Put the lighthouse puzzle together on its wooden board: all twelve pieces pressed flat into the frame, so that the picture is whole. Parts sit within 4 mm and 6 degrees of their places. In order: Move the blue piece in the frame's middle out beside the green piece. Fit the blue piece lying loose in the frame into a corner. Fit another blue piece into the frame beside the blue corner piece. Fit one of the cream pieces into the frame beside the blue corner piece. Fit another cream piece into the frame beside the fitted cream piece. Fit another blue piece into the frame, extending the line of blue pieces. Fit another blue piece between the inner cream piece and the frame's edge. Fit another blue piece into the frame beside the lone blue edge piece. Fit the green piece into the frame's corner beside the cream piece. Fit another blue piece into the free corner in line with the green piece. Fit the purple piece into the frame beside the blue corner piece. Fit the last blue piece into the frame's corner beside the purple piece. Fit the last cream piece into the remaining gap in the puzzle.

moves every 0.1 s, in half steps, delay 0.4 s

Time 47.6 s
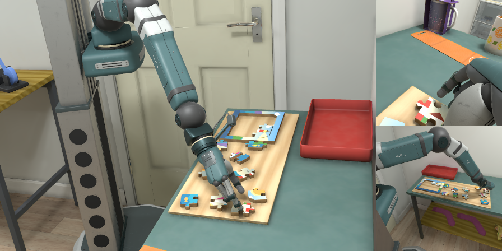C524 R514661496551586491485499401039t515509624i515584625m506543574e461560588

R500516500
R502520501t500504500i500495500
R502518501498500499500t500504500i500495500
Ri500495500
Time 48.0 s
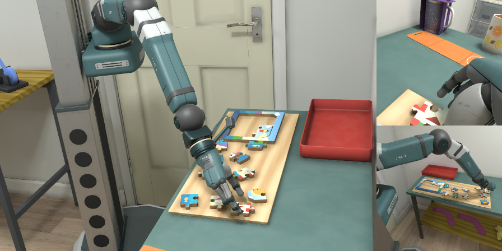C524 R513662494552585490483499401039t515509624i515584625m506543574e460561588

R500506500t500504500i500495500
Rt500504500i500495500
R500500500502500501500t500504500i500495500
R501500498502492508500t500505500i500495500
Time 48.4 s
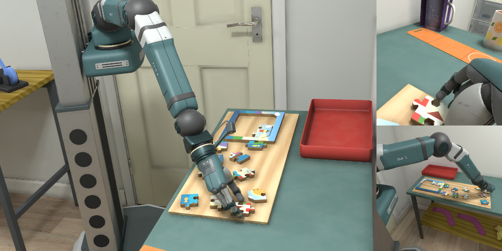C524 R514666494552585490483498401031t515514624i515577625m506543574e460564588

R502500497501484520500t500505500i500495500
R505498496501468534500t499503500i500498500
R508498496499454545500t499503499i500498499m500500498
R509498497494444552500m500500497
